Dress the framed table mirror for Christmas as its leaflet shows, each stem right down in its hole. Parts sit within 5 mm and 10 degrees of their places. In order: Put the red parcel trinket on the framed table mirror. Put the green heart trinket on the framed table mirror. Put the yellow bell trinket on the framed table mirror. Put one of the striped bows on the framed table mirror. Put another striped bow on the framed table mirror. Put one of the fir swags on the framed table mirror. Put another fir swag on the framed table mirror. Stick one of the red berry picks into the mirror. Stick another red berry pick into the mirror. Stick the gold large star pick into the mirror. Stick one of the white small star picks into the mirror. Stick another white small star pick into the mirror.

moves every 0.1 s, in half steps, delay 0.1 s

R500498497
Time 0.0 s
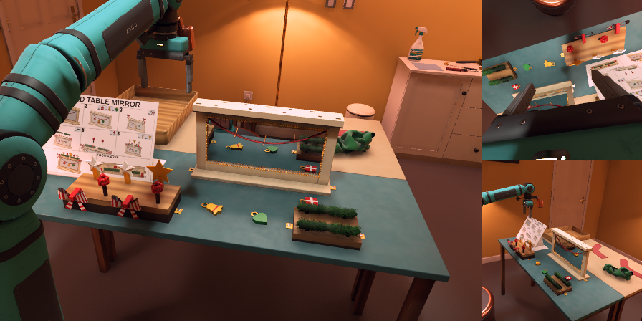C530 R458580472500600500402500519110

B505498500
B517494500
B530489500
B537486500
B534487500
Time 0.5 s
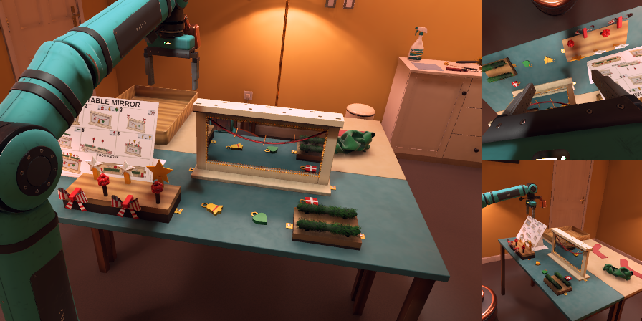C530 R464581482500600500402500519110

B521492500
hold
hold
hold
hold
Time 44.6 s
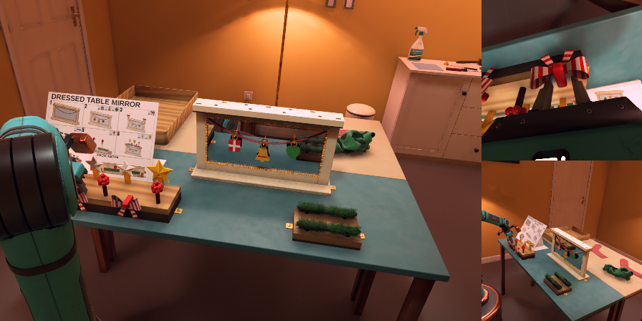C530 R382671480506592538401501515036

hold
hold
R501498498
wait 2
R501476498
R501452498
R506424495496502499500
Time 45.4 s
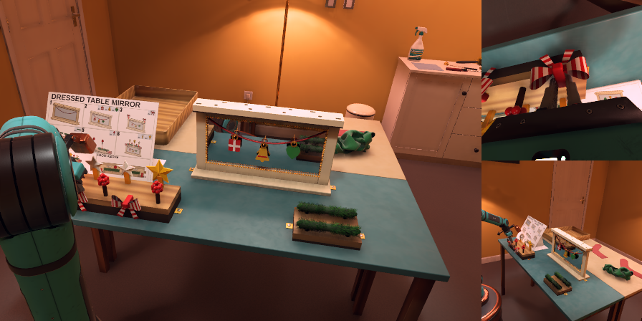C530 R382668480506592538401501515017

R516410492491502496500
R531398488483504493500
R545388488479504492500
R561388505477504494500
R572396523481502496500
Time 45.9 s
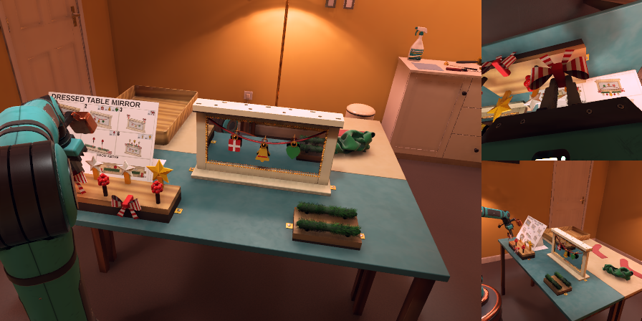C530 R388647479510596528402505516017

R580412546
R587424560
R589436572
R593442577503500500500
R596448579504500501500
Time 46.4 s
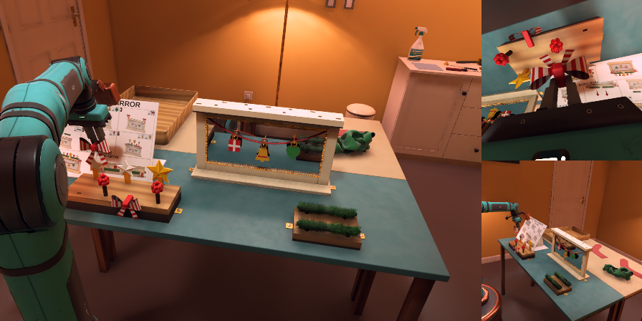C530 R406629491511597521402507516017

R597450580507500500500
R596450579507500500500
R597450578507500500500
R598450576
R598450576504500501500
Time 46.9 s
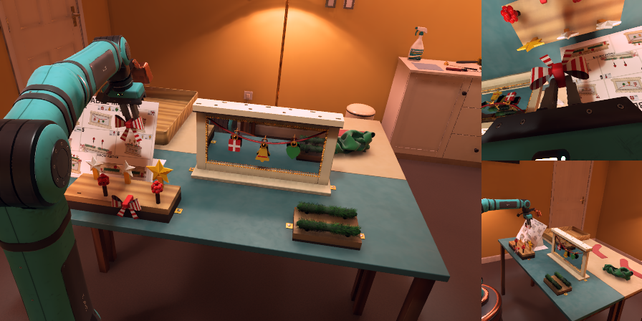C530 R428618509509596525401505516017

R597452578505500504500
R597454578505498504500
R600460577505498504500
R601464575
R602472574505500504500
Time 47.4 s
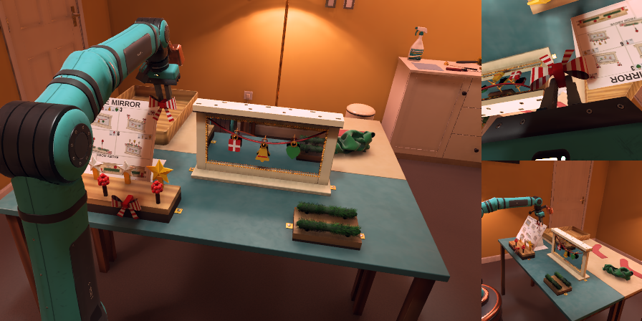C530 R451607527506596528401502515017

R597482570505500504500
R582498557
R562510540504500501500
R535510520
hold
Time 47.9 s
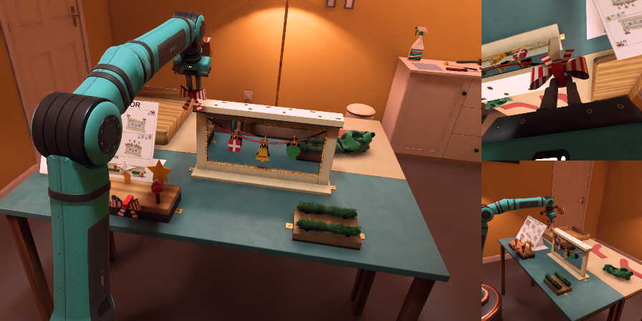C530 R470606540504595530401499515017

R503498500500500500500
hold
hold
R498502499
R497506498501498498500
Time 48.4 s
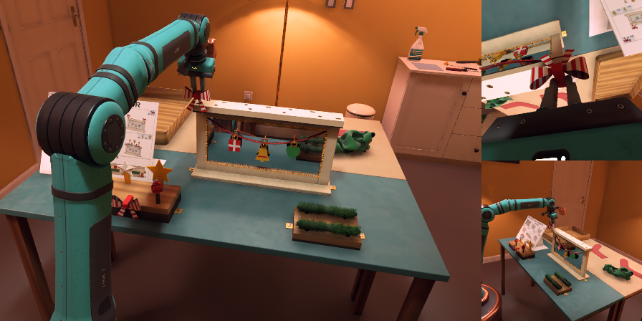C530 R471607541504595530401499515017

R497512498
R498516499
R498520499
R498524499
R500522497
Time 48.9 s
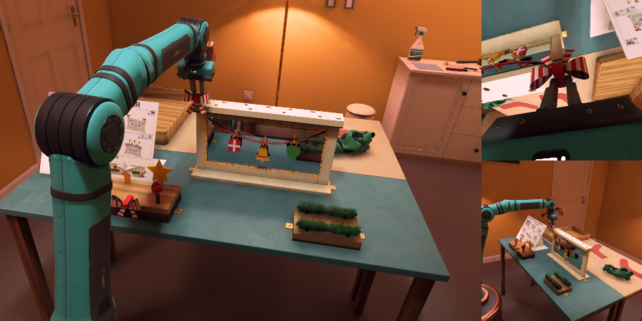C530 R471610541504595531401499514017

R500518497
R500510497
hold
hold
R498500499500500500513
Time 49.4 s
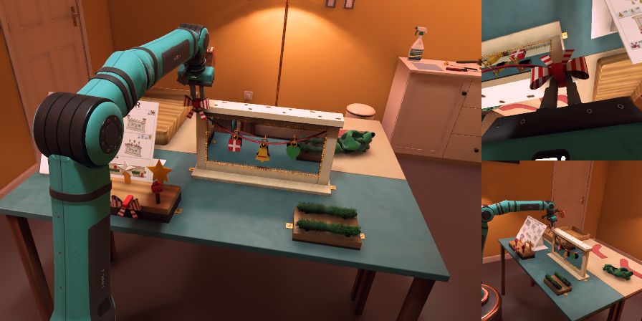C530 R471614541504595531401499514017

hold
hold
hold
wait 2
R501474498
R498450496
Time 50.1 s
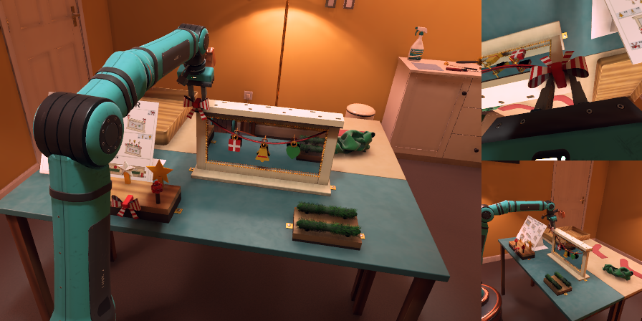C530 R471614541504595531401499514030

R489428485503500500500
R473428468507502497500
R452450440511502495500
R435482419511502495506
R430520405
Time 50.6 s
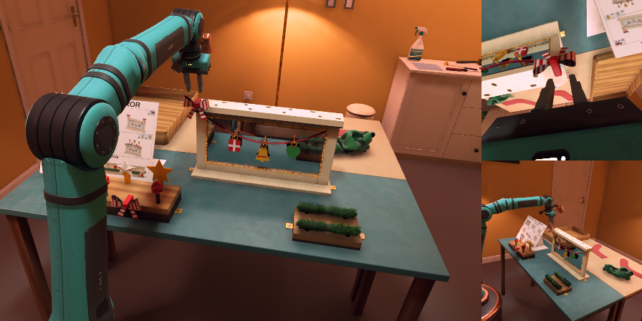C530 R463601532506593536401501515036

R435548406502502497500
R440568409
R444576410498502499500
R446580411
R447582413
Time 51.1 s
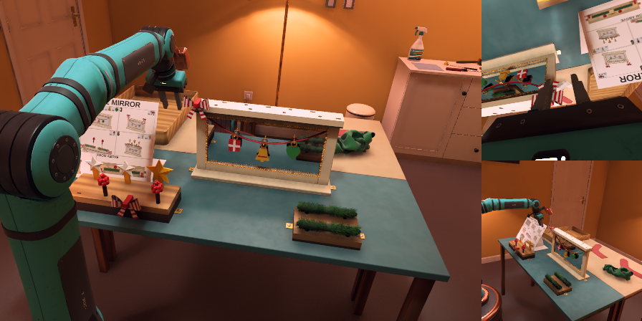C530 R451614513508593536401502517036

R446584414499500502500
R447584417
R445586419500498503500
R445586419
R447588420
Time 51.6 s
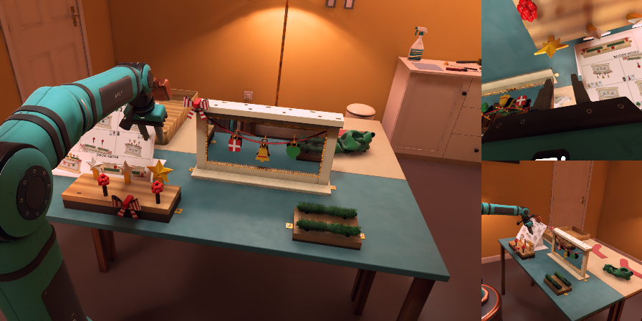C530 R438635495508593536401502516036

R449588421502500501500
R452590423
R456588428500498503500
R467578444
R478564459500498503500
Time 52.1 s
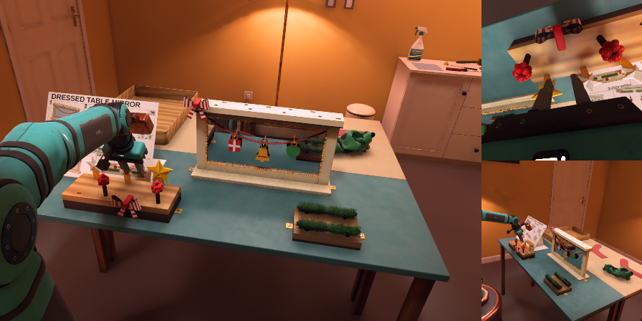C530 R427656478507593537401501516036

R489538477
R495516489
hold
hold
hold
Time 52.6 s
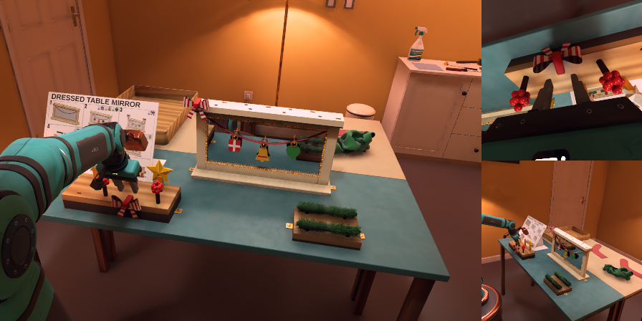C530 R424663474506593537401500515036

R500516497
R501534498
R501544498
R500538500
R498524499
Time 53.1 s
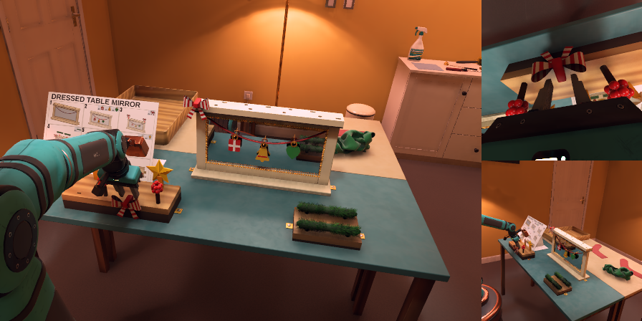C530 R425669474506593537401500515036

hold
R500500497
hold
R500498497500500500464
hold
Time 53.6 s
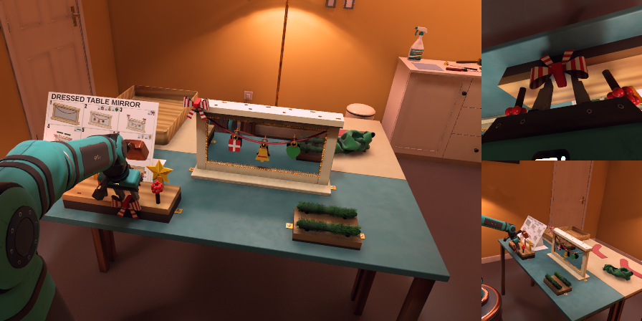C530 R424671474506593537401500515023

hold
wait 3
R501476498
R502452497
R510428493497502500500
R522418486494504498500
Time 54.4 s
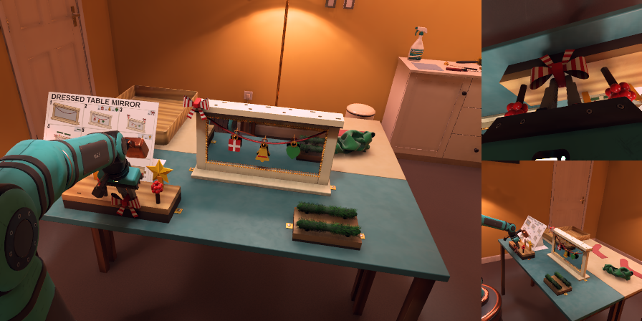C530 R425666474505593537401500515017

R545408478487506498500
R563404474481508499500
R581404480480508500500
R590410491480508500500
R600420508486506499500
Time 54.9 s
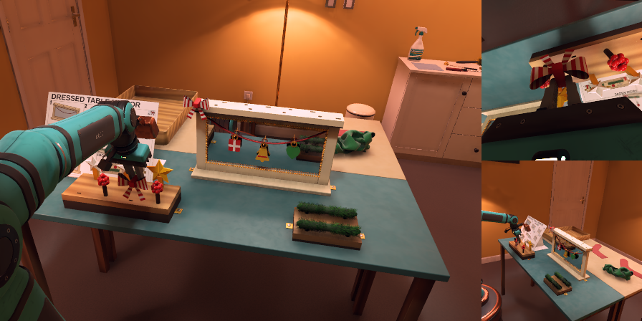C530 R437645469507596526402501520017

R604430523488504499500
R610438535491502499500
R612446544
R615454546497500498500
R615458546
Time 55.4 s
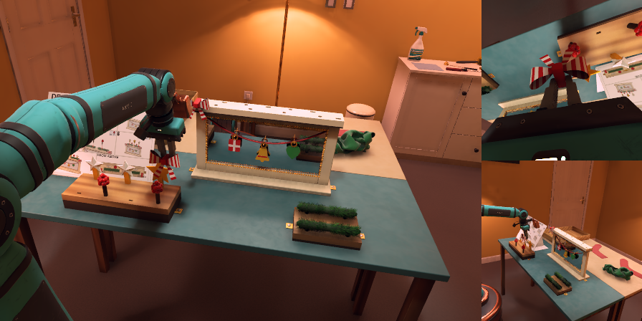C530 R462630476507598518402502522017

R618462546500498497500
R618466546
R619468547
R619470544
R620470542
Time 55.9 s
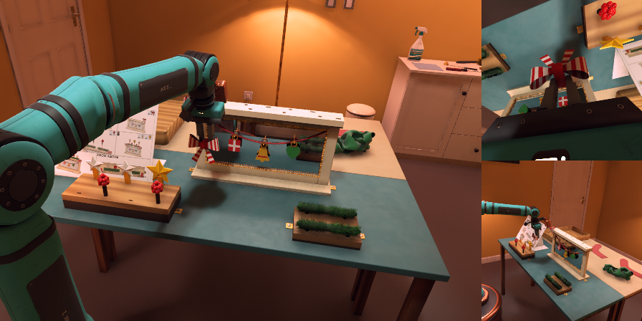C530 R489622486507598518402503521017

R620470540501498498500
R620468540
R618468538500498500500
R617468540500498500500
R617468543502498501500
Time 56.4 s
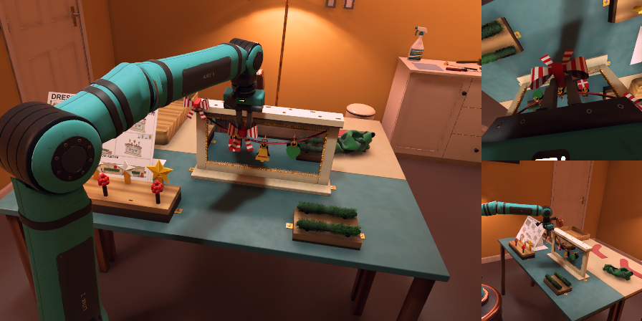C530 R519615497506598518402502520017

R617468543502498501500
R617468543503498502500
R614470543503498502500
R613472545503498502500
R614472548504498501500
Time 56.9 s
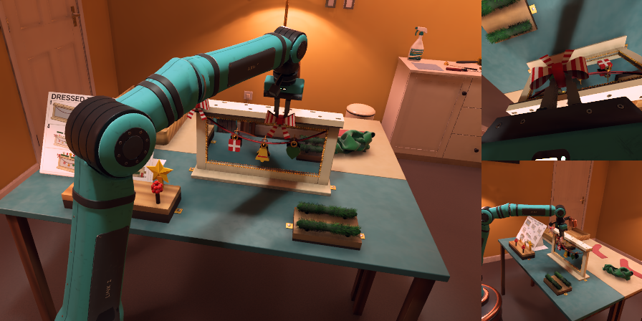C530 R547608507503598520402500518017

R615476549506498499500
R616478547508498499500
R616482547508498499500
R616490544508498499500
R613498542510498497500
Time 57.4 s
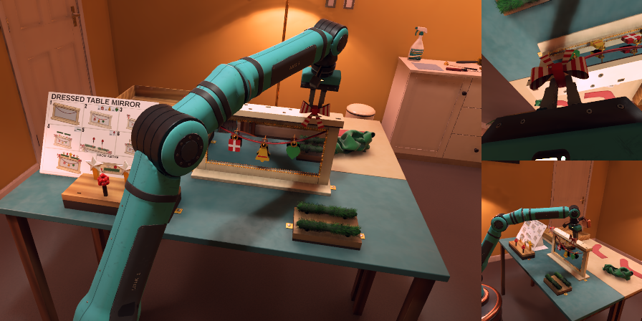C530 R571604517503597525401499516017

R593508535508498496500
R568514525507498497500
R535512513
hold
R498498499501500498500
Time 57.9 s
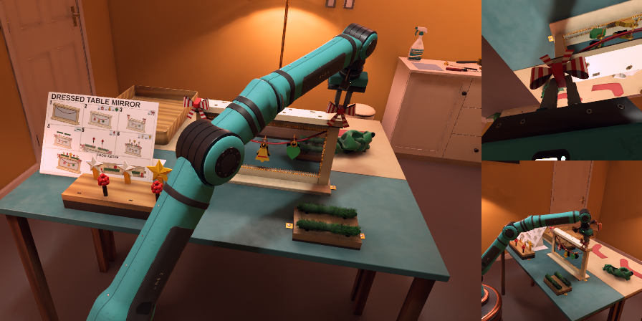C530 R589607523504595529401499515017

hold
hold
hold
hold
R496496499
R493494500
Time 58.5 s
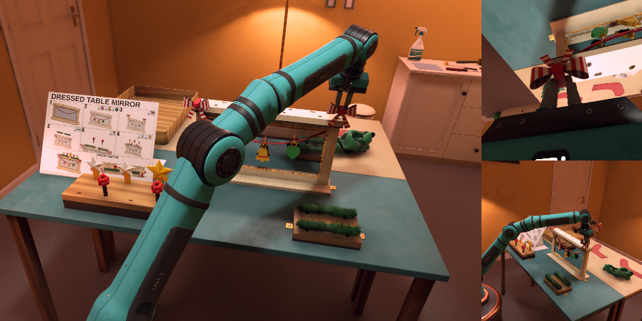C530 R589607523504595530401500515017

hold
hold
hold
R500502497
R500506497
R500512497
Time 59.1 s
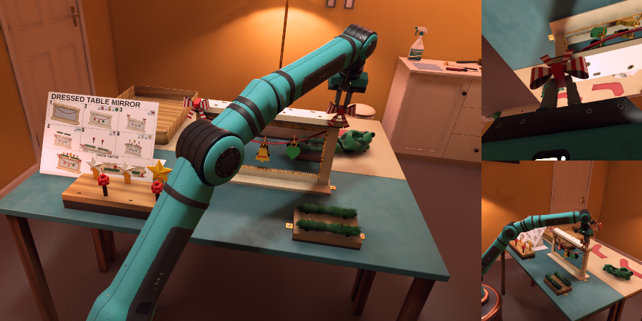C530 R589607523504595530401500515017

R497516498
R497520498
R497522498
R497520498
R497516498
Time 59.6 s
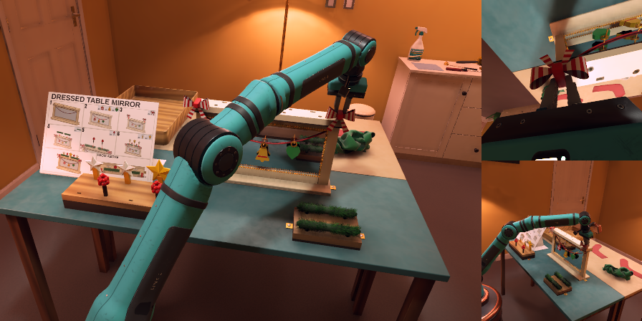C530 R589612523504595530401500515017

R497508498
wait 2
R498498499
hold
R498498499500500500513
hold
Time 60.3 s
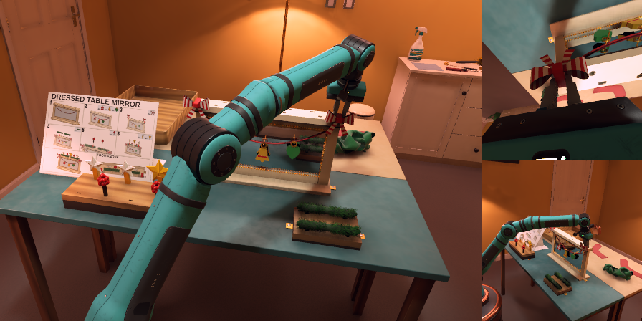C530 R589614523504595530401500515020

hold
hold
hold
hold
R498474499
R497452498500502500500
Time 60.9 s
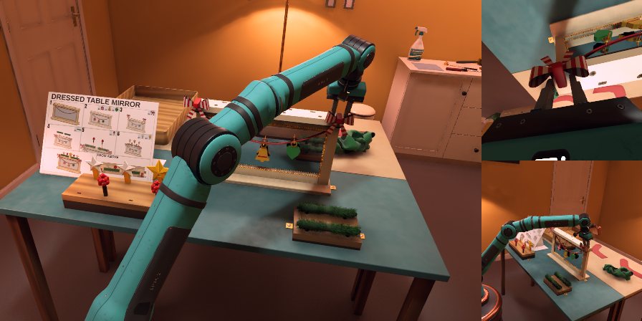C530 R589613523504595530401500515030

R485434497500510500500
R472434494500522500500
R460446491502534501500
R455464484502540501500
R456482473502544501500
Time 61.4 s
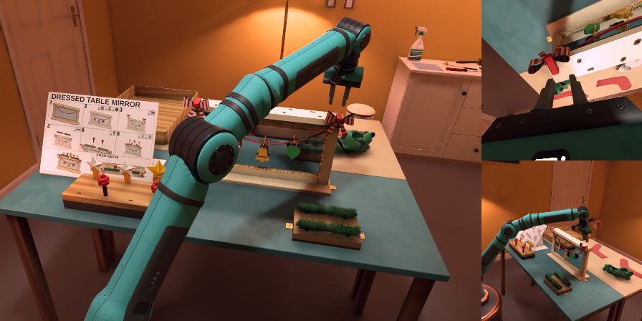C530 R583601522509595529406499533030

R459496465502546501520
R462508453500546503500
R467516444499546504500
R471528434498544506500
R476538428496544505500
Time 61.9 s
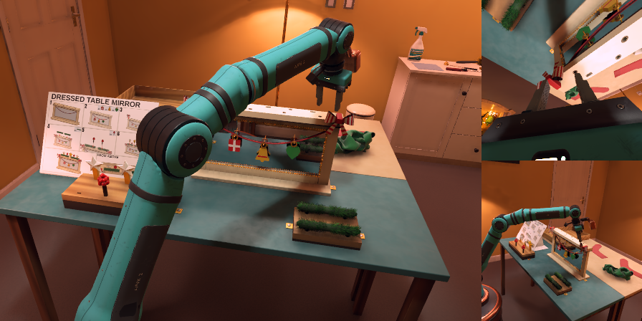C530 R574605509516596524426496567050

R481550427496544505500
R486560428498546503500
R492570433499546502500
R497576436500546500500
R501584441501544498500
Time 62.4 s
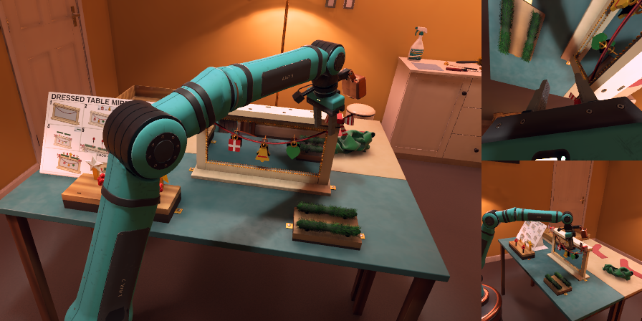C530 R572619495521596517452495588050

R504590446504544498500
R505594449505544496500
R506596450506544495500
R506598450509544491500
R506598450511544491500
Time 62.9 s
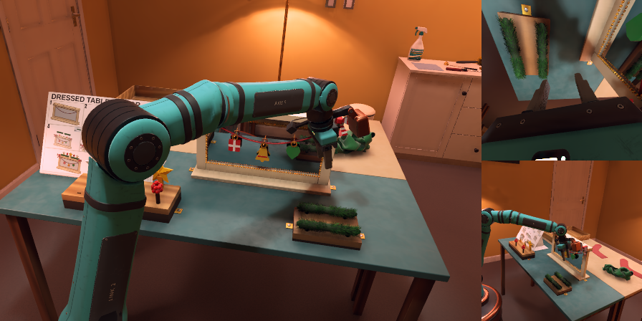C530 R574641484529595512486491599050

R505600449514542491500
R504600451517538490500
R502588460514530491500
R503570472510520493500
R502542487505510496500
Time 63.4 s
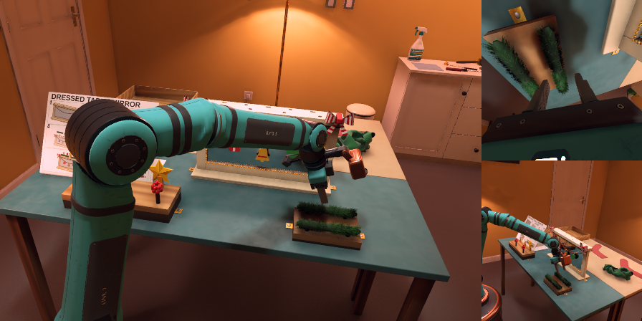C530 R575663474539591514513480597050

hold
R500500497500502500500
R498496499
hold
R498498499
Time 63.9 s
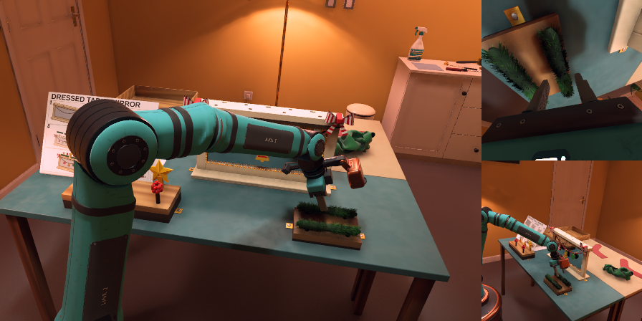C530 R576666473539591513515480597050

R504510501
R510524503
R516536505
R516540505
R515534503
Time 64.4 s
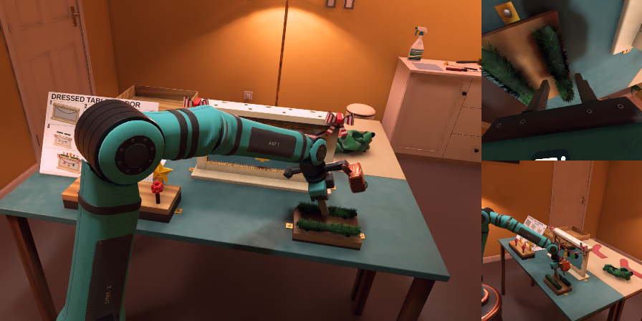C530 R578672474539591513515480597050

R512528504
R506516502
hold
hold
R498496499500500500460
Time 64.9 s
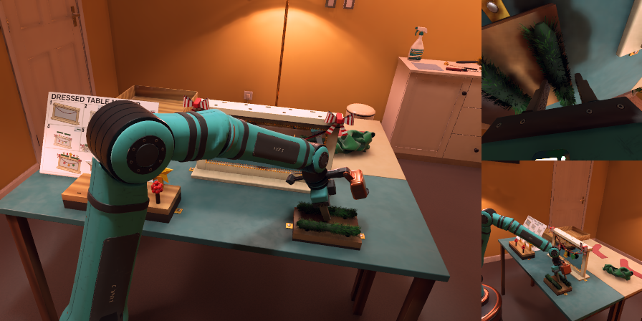C530 R580676475539591513515480597050

R498496499500500500460
R498496499500500500460
R498496499501500498490
R498496499501500498490
R498496499500500500490
hold
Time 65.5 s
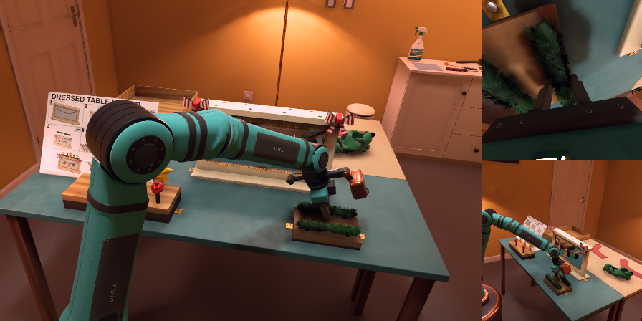C530 R580676475540591513515479597036

hold
hold
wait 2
R497476498
R498452499
R495428504
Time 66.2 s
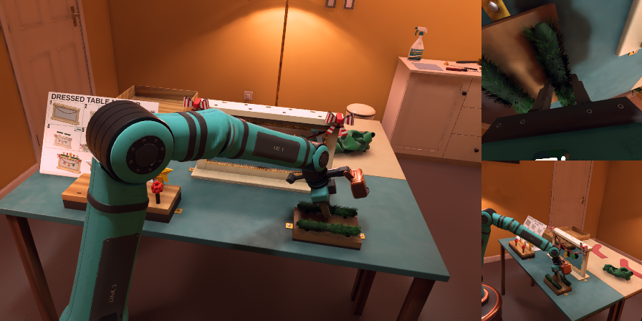C530 R580672475539591513515480597036

R489418512
R477406525
R469396537498500499500
R460390545
R457390546498500499500
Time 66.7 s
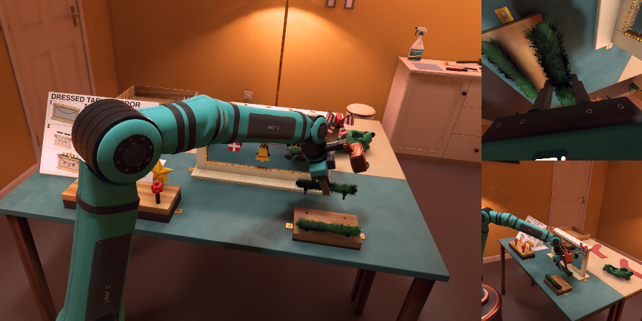C530 R575651481540591512515480597036

R457388546498500499500
R457388546500502497500
R458390548
R458392548500500497500
R457394553
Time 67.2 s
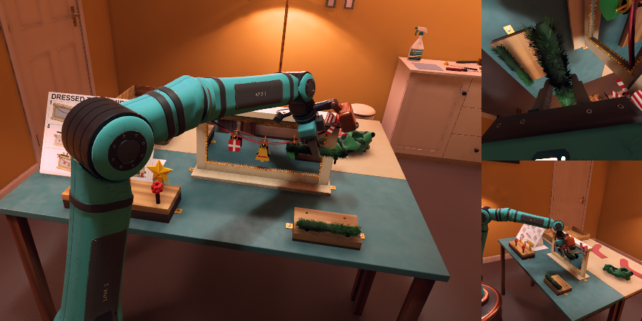C530 R566626493541590511515481597036

R456396557500500497500
R456400564501500496500
R456406572
R459414581
R470428589501498498500
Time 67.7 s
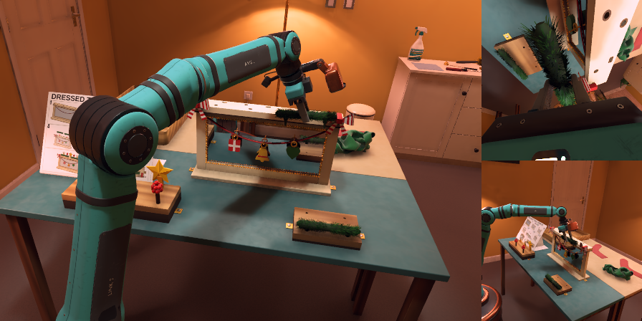C530 R556603510543589511515481597036

R493460599503498502500
R516492598504498505500
R529524575504500508500
R528536547503500507500
R514524518
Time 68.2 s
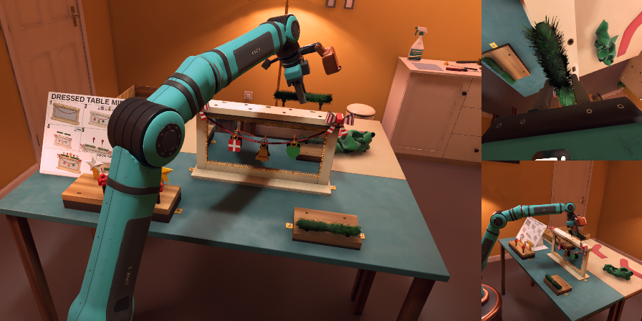C530 R560604528539591513515480597036

R504508505
hold
hold
hold
R498502496
R498506496
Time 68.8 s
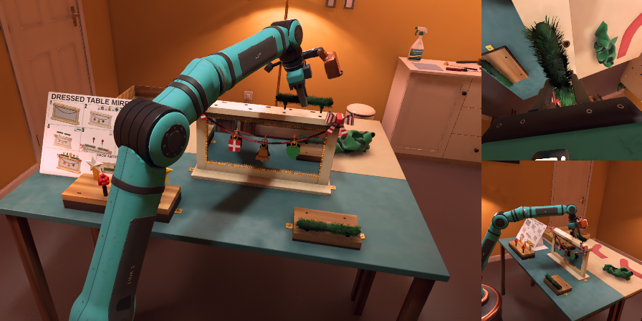C530 R560605529539591513515480597036

R498512496
R497516498
R497520498
R497520498
R497520498
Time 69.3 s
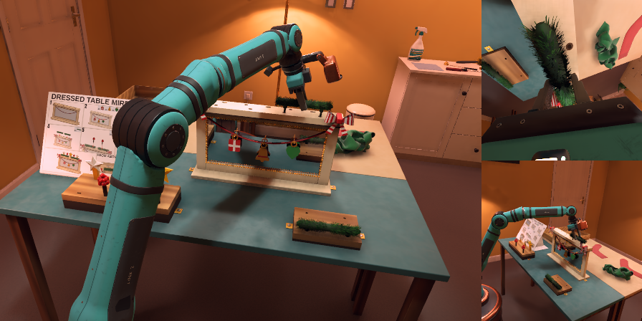C530 R560609528539591513515480597036

R498518499
hold
hold
R497498498
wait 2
R498498499500498500510
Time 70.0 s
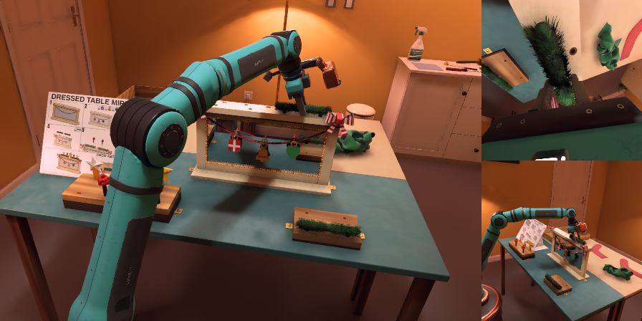C530 R560612528539591513515479597036

hold
R498498499500500500500
hold
hold
hold
R489478495
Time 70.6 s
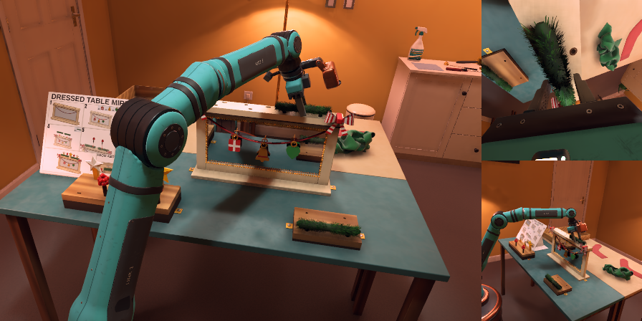C530 R560612528539591513515480597046

R481458489
R478442469
R484444444
R496462413503500500500
R507486391503500500504
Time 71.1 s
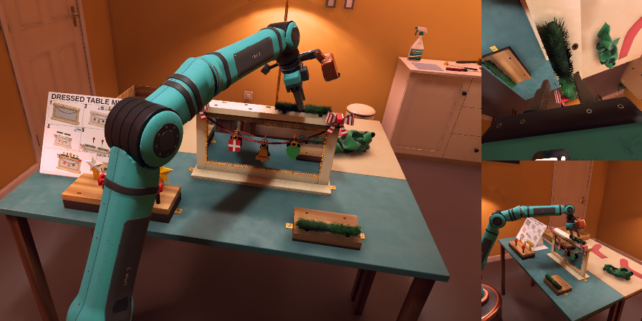C530 R557603522539591513514479597046

R514518385
R518542387502500501500
R519566398499500502500
R521578406499500502500
R520586414
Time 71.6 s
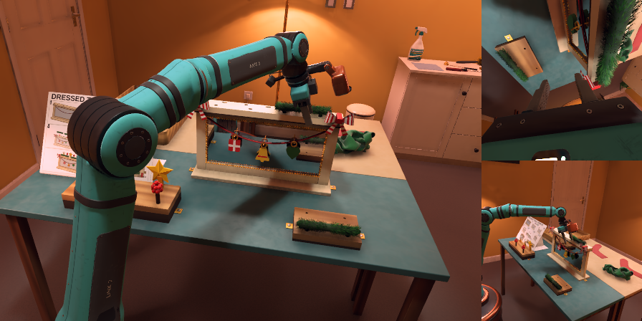C530 R561611497539591515514478597050

R520590418499500502500
R518590417
R518592417
R518590414
R517588416
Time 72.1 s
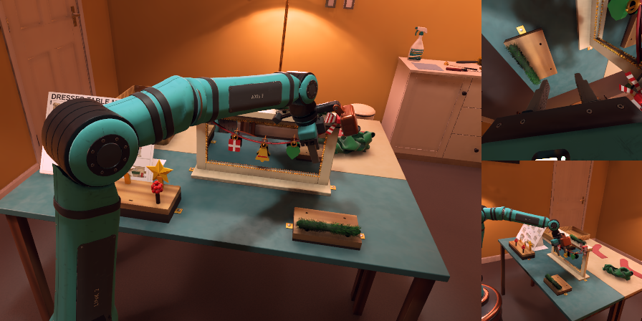C530 R566635476538592515514479597050

R518588414
R517590416
R516590420
R516588427498500499500
R517576443
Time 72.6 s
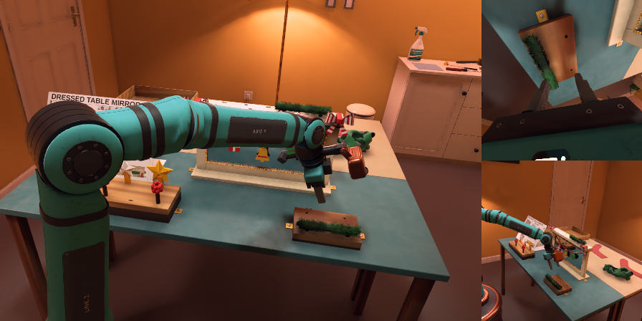C530 R571657458538592515514479597050

R514562461
R508536481
hold
R497500498
hold
